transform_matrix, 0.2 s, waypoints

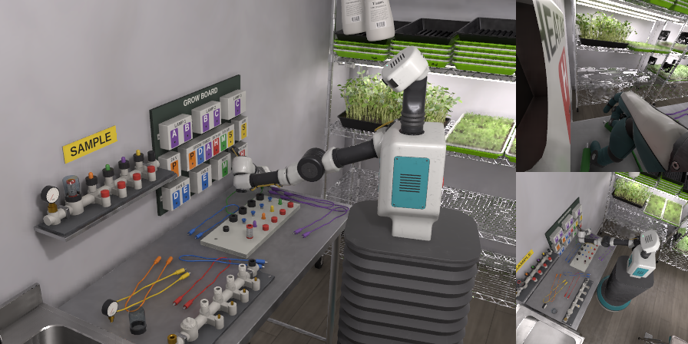R 581 -485 12, 25 -45 -86, -73 -67 14, 39, tips 15 10 115, 15 84 116, 6 43 74, -10 40 66, -22 39 60. Base. Camera 38 1513 975, 24 -88 -40, -96 -26 0
matrix: 0.640 -0.727 0.249 0.581 -0.586 -0.671 -0.454 -0.485 0.497 0.145 -0.855 0.012; gripper: 0.039; thumb: 0.015 0.010 0.115; index: 0.015 0.084 0.116; middle: 0.006 0.043 0.074; ring: -0.010 0.040 0.066; little: -0.022 0.039 0.060
base: 0.000 0.000 0.000

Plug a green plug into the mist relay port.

matrix: 0.639 -0.727 0.251 0.580 -0.589 -0.672 -0.448 -0.483 0.495 0.138 -0.858 0.015; gripper: 0.033; thumb: 0.015 0.016 0.109; index: 0.016 0.076 0.108
